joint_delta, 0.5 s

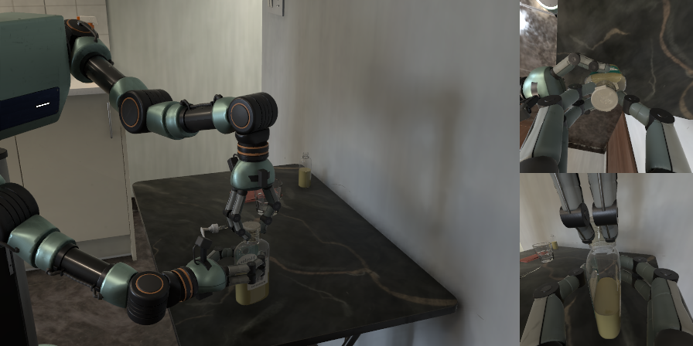R joints 35 -7 40 91 -62 -17, 669 52 874, 39 92 -2, 92 -39 2, 36, tips 0 -29 146, 12 24 145, -12 25 145. L joints 62 -17 42 -6 -103 -109, 669 60 933, 2 -4 -100, 53 84 -2, 25, tips 0 21 145, 12 -22 146, -12 -20 146. Torso joints 682. Camera 1106 -795 1427, -41 83 -36, 90 45 1

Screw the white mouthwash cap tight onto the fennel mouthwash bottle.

R507502489502493497485t500514495i500491498m500492498 L499500501500498544485t500474488i500521492m500520492
